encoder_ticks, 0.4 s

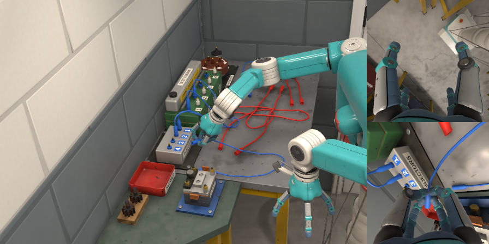R joints 77 25 -60 79 43 -96 -27, 606 -115 902, 48 -23 -84, 9 97 -21, 9, tips 0 -8 122, 10 0 122, 0 14 122, -15 0 122. L joints 120 97 -110 132 -71 78 -39, 328 346 984, -1 -1 -100, -1 -100 1, 126, tips 0 73 123, 73 0 123, 0 -73 123, -73 0 123. Torso joints 387. Base. Camera 528 1243 1881, 8 -83 -55, -100 -4 -9
2918,2335,1367,2945,2532,952,1736,9,0,-8,122,10,0,122,0,14,122,-15,0,122,3412,3150,792,3553,1239,2936,1607,126,0,73,123,73,0,123,0,-73,123,-73,0,123,387,0,0,2048

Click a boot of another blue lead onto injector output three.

2998,2370,1209,2982,2476,1001,1479,0,0,11,108,-19,0,100,0,-16,102,13,0,103,3413,3150,793,3553,1239,2936,1607,126,0,73,123,73,0,123,0,-73,123,-73,0,123,387,0,0,2048
